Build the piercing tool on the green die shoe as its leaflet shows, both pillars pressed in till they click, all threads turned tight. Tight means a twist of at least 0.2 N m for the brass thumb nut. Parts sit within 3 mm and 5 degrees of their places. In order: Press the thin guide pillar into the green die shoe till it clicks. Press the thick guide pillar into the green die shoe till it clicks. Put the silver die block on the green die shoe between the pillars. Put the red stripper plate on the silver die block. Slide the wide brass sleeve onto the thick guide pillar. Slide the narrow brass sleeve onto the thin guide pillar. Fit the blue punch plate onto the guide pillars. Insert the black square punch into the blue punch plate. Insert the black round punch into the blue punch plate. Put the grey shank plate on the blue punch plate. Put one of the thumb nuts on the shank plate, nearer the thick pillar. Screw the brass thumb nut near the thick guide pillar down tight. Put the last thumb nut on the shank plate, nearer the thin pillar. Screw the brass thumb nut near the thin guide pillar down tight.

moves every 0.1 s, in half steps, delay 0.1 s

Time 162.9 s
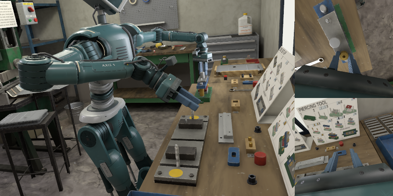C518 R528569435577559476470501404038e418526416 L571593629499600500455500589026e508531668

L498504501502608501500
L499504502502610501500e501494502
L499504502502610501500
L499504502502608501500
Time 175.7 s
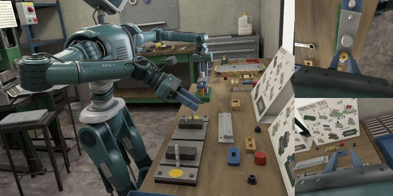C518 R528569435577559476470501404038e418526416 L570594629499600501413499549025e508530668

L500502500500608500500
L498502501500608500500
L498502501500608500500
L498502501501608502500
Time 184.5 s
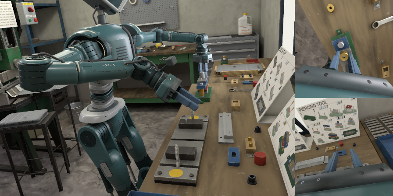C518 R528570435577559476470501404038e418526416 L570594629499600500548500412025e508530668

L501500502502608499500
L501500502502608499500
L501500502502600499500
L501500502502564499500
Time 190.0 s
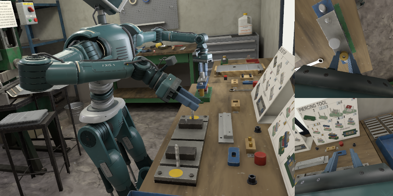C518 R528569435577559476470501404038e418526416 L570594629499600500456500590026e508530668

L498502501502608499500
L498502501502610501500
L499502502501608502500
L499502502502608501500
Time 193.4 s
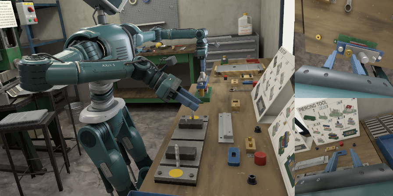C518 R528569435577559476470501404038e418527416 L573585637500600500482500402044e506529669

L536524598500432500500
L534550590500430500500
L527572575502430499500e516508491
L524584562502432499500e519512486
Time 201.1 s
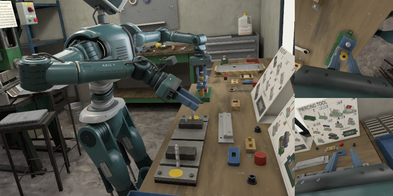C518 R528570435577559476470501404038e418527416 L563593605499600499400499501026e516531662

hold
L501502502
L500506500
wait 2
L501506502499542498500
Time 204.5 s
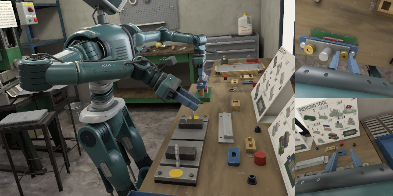C518 R528569435577559476470501404038e418527416 L563594605499600499451499413026e516530662

L502506501499524498500
hold
hold
L502506501500500500510
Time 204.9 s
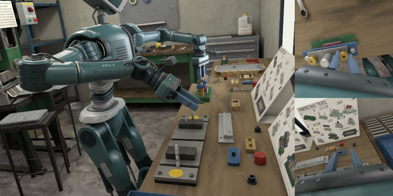C518 R528569435577559476470501404038e418527416 L563594605499600499436499423026e516530662

L502506501500500500508
hold
hold
L498500501499494498500
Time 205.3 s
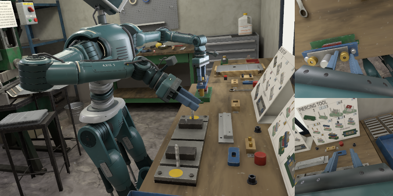C518 R528569435577559476470500404038e418527416 L563594605499600499436499423034e516531662

L500500500500456500500
L500500500500416500500
L500500500500396500500
L500500500500392500500e502494499
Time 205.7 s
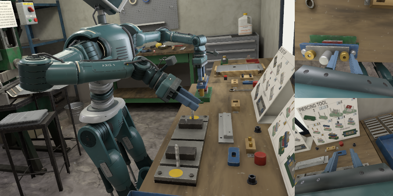C518 R528569435577559476470500404038e418527416 L563594605500600499472499404034e516531662

L500500500498392501500
L500498500498394501500
L498500501499392502500
L500500500501392502500
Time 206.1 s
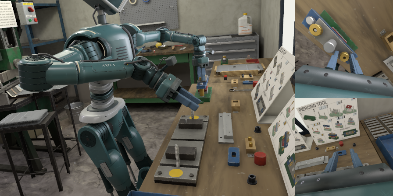C518 R528569435577559476470500404038e418527416 L563594605500600499549499413034e516531662

L500500500500392500500
L500500500500392500500
L500500500498392501500e503496497
L499500498498392501500
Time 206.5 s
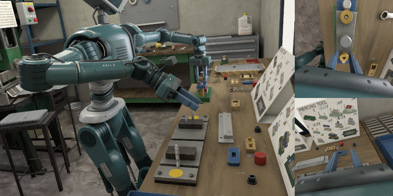C518 R528569435577559476470500404038e418527416 L563594605500600500596500474034e516531662

L500500500500392500500
L500500500501394502500
L500500500498392501500
L500500500498392501500
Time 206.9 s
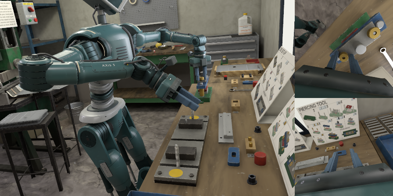C518 R528569435577559476470500404038e418527416 L563594605500600500586500550034e516531662

L500500500498392501500e500498500
L499500498500392500500
L500500500500394500500
L500500500499394502500
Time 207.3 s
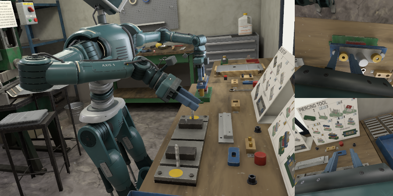C518 R528569435577559476470500404038e418526416 L563594605500600500524500597034e516532662

L500500500498392501500e499496502
L500500500498392501500
L500498500500392500500
L500500500501394502500
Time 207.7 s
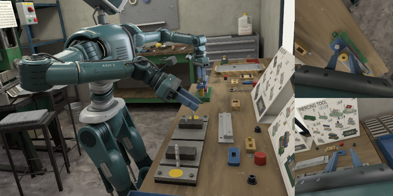C518 R528570435577559476470500404038e418527416 L563594605500600499448500585034e516531662

L499500498498394501500
L500500500498392501500
L498500501500390500500e500498500
L500500500500400500500
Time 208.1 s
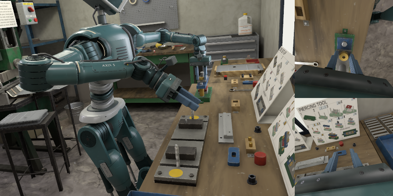C518 R528569435577559476470500404038e418527416 L563594605499600499403499522034e516532662

L501500498500438500500
L500500500500476500500
hold
hold
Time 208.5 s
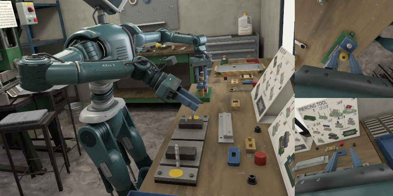C518 R528570435577559476470500404038e418527416 L563594605500600500401500484034e516532662

L500500500500500500466
hold
hold
hold
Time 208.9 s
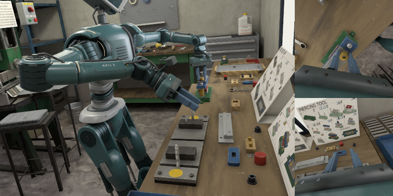C518 R528570435577559476470500404038e418527416 L563594605500600500401500484026e516532662

L498500501500508500500
L498500501500546500500
L498502501500584500500
L498502501500604500500e499494502
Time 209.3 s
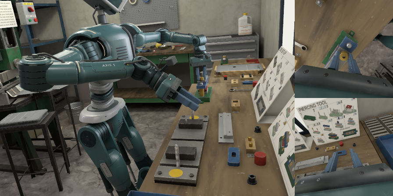C518 R528570435577559476470500404038e418526416 L563594605500600500400500506025e516532662

L498502501500608500500
L498502501502608499500
L498502501502608499500
L498502501500608500500
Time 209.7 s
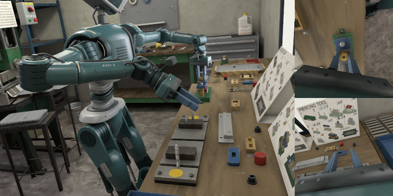C518 R528570435577559476470500404038e418527416 L563594605500600500434500575025e516531662

L498502501500610500500
L498502501502610499500e502492499
L498502501502608499500
L498502501502608499500
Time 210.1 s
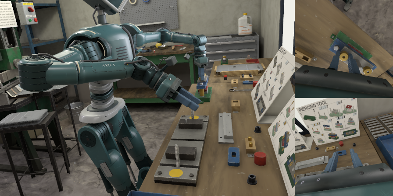C518 R528569435577559476470500404038e418526416 L563594605499600500507500600025e517531662

L498502501502610499500
L498502501502608499500
L499502502502610499500
L499502502502610499500
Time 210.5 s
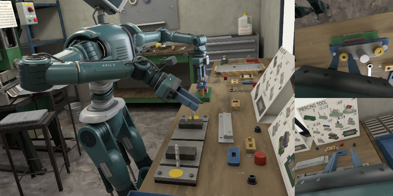C518 R528570435577559476470500404038e418526416 L563594605499600500576501564025e516531662

L499502502501608498500
L499502502501606498500
L499502502502606499500e502492499
L501502502502608499500
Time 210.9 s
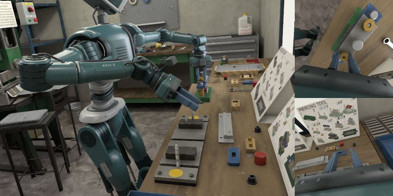C518 R528570435577559476470501404038e418527416 L563594605500600499600500490025e516531662

L501502502501608498500
L501502502501608498500
L501502502501608498500
L501502502499608498500
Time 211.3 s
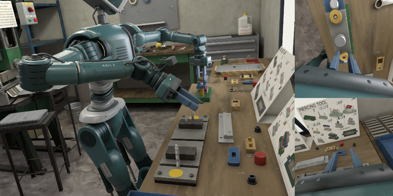C518 R528569435577559476470501404038e418527416 L563594605499600500563500422025e517531662

L501502502499608498500
L501502502499608498500e499492502
L500502500499608498500
L500502500499608498500
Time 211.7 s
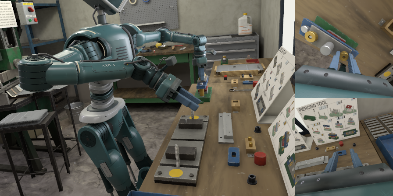C518 R528570435577559476470501404038e418527416 L563594605499600500488499401025e517530662

L500502500499600498500
L500502500499564498500
L500502500500524500500
hold
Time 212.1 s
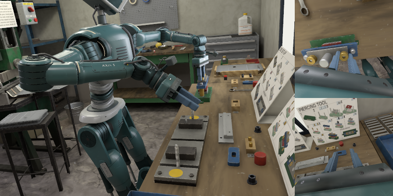C518 R528569435577559476470501404038e418527416 L563594605500600499436499423025e516530662

hold
L500502500500500500510
L500502500500500500509
hold
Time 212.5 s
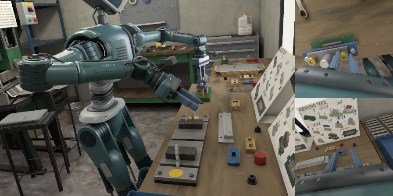C518 R528569435577559476470501404038e418527416 L563594605499600499435499424031e517530662

hold
L500498500499492498500
L500498500500454500500
L500500500500414500500
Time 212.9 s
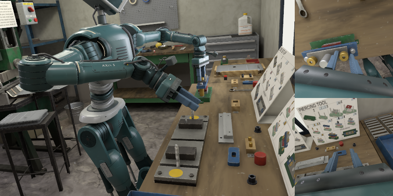C518 R528569435577559476470500404038e418527416 L563594605500600499440499420034e516531662

L500500500498396501500
L500500500498394501500
L500500500500394500500e502494499
L500500500500392500500
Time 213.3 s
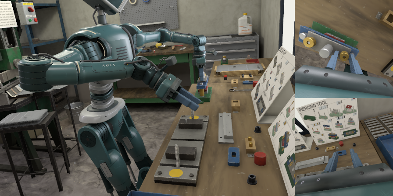C518 R528569435577559476470500404038e418527416 L563594605500600499511499401034e516531662

L500500500498392501500
L500500500498392501500
L500500500499392502500
L500500500501392502500
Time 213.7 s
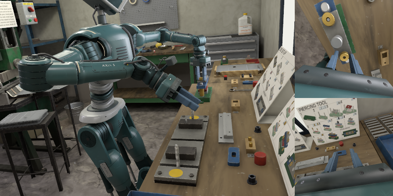C518 R528569435577559476470500404038e418527416 L563594605500600499579499438034e516531662

L500500500500392500500e503496497
L500500500500392500500
L500500500498392501500
L500502500498394501500
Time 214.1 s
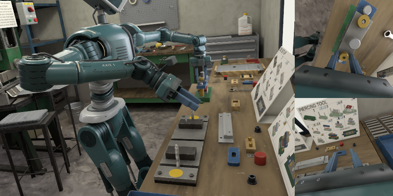C518 R528569435577559476470500404038e418526416 L563594605500600500599500513034e516531662

L500500500498392501500
L500500500500392500500
L500500500501392502500e502498499
L500500500499394502500
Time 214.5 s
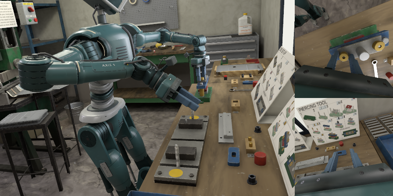C518 R528569435577559476470500404038e418526416 L563594605500600500560500580034e516531662

L500498500498392501500
L498500501500392500500
L500500500500392500500
L500500500498392501500e500498500
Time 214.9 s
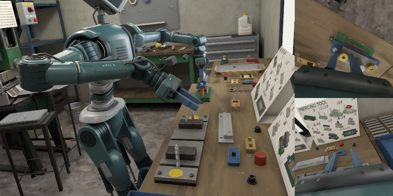C518 R528569435577559476470500404038e418527416 L563594605499600500486500599034e516532662

L500500500498390501500
L500500500498392501500
L500500500500394500500
L500500500500394500500e503496497
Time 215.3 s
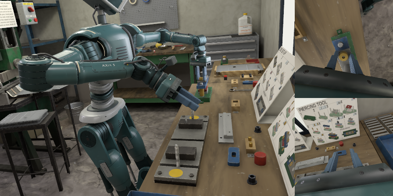C518 R528569435577559476470500404038e418527416 L563594605500600499419500558034e516532662

L499500498498392501500
L500500500498400501500
L500502500500436500500
L500500500500476500500
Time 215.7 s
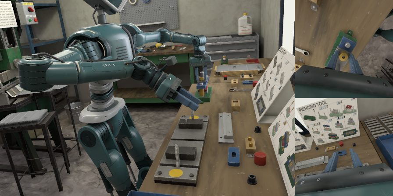C518 R528569435577559476470500405038e418526416 L563594605500600499401500489034e516532662

L500500500
hold
L500500500500500500466
hold
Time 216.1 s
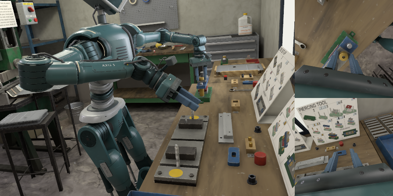C518 R528569435577559476470500404038e418526416 L563594605500600499401500485034e516532662

L500500500
hold
L498500501500508500500
L498500501500544500500
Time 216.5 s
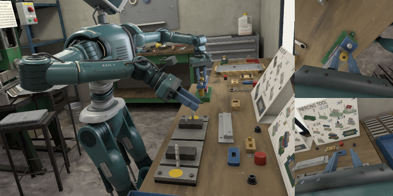C518 R528569435577559476470500404038e418526416 L563594605500600499401500485026e516532662

L498500501500584500500
L498500501502604499500
L498500501502610499500e502494499
L498500501502610499500
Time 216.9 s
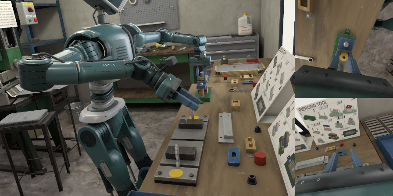C518 R528570435577559476470500404038e418527416 L563594605500600499410500543026e516532662

L498500501502608499500
L498500501502608499500
L498500501500610500500
L498500501500610500500
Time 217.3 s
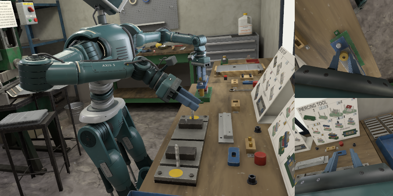C518 R528569435577559476470500404038e418527416 L563594605500600499468500595026e516532662

L498500501502608499500e502492499
L498500501502608499500
L498500501502608499500
L498500501502608499500
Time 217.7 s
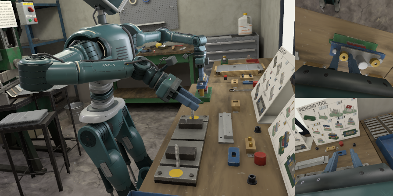C518 R528569435577559476470500404038e418527416 L563594605499600499545501589026e517531662

L499500502501610498500
L499500502501610498500
L499500502502608499500
L499500502502608499500
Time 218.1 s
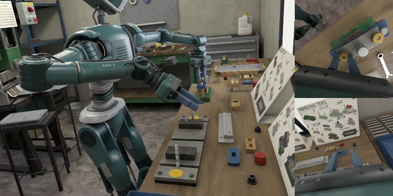C518 R528570435577559476470501404038e418527416 L563594605499600499595501530026e516531662

L499500502501608498500e500494500
L499500502501610498500
L501500502501608498500
L501500502501608498500
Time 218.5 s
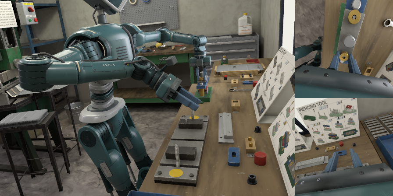C518 R528570435577559476470500404038e418526416 L563594605499600500588500453026e516531662

L501500502501608498500
L501500502499608498500
L501500502499608498500e499492502
L501500502499608498500
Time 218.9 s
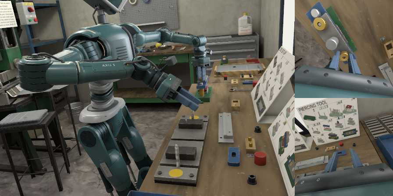C518 R528570435577559476470501404038e418527416 L563595605499600500528500404026e517531662

L501500502499608498500
L500500500500608500500
L500500500500600500500
L500500500499564498500
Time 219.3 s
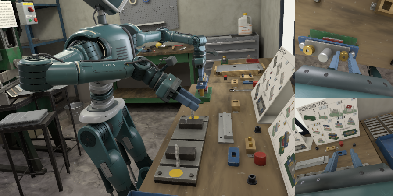C518 R528569435577559476470500404038e418527416 L563595605499600499452499412026e516531662

L500500500499526498500
hold
hold
L500500500500500500510
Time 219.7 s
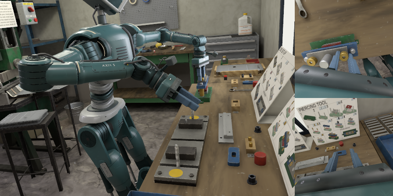C518 R528569435577559476470500404038e418527416 L563595605500600499435499424026e516531662

L500500500500500500508
hold
hold
L500500500500492500500
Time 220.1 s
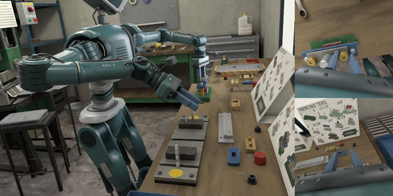C518 R528569435577559476470500404038e418527416 L563595605499600499435499424034e516531662

L500500500500454500500
L500500500500416500500
L500500500500396500500e499496502
L500500500500392500500
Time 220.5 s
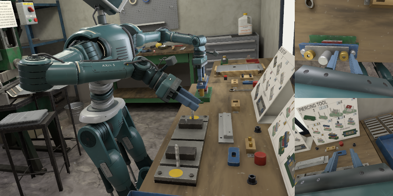C518 R528569435577559476470500404038e418527416 L563595605500600499472499404034e516531662

L500500500498392501500
L500502500498394501500
L500500500498394501500
L500500500501392502500e502496499
